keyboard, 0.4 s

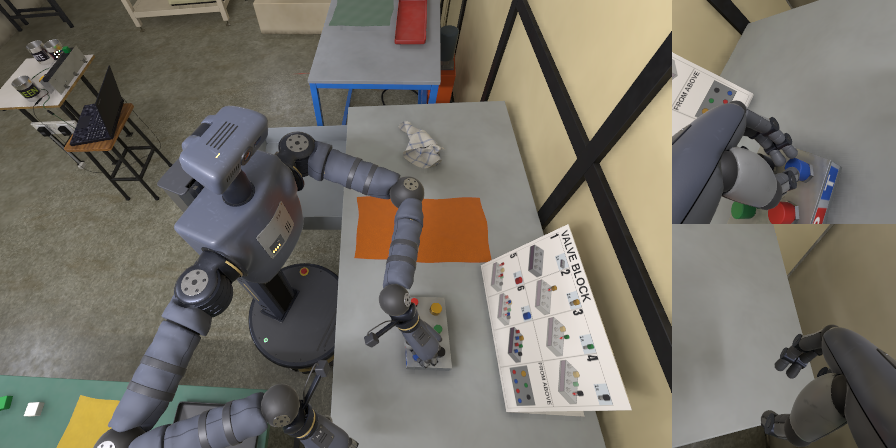R -86 919 -8, 0 100 0, 79 0 -61, 44, tips 15 17 124, 24 76 125, 6 76 125, -10 40 66, -21 39 59. L 123 977 178, 0 100 0, -70 0 72, 8, tips 16 -38 123, 23 -61 125, 6 -60 124, -10 -40 60, -22 -40 55. Base. Camera 1919, -8 85 52, 100 10 0

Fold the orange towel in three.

R> d38 f6 w85 i2 q3 l1 L> d12 r21 w75 k1 q2 j1 z36 thumb 1 5 0 index -1 -7 0 middle -1 -6 1 little 0 0 2
